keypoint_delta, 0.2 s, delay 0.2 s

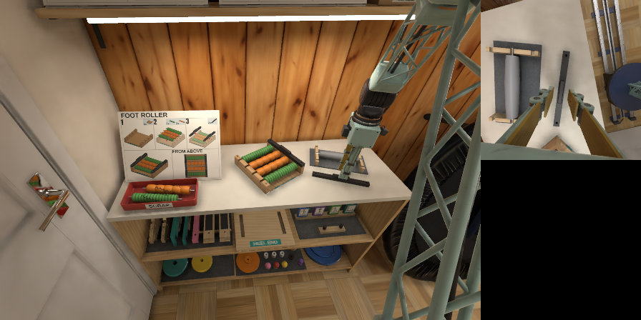R 442 604 650, 0 100 0, -29 0 -96, 40. Base. Head -5 40. Camera 665, 0 64 77, 100 0 0

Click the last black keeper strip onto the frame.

R500518500500501500500501500 B500500500 E499500
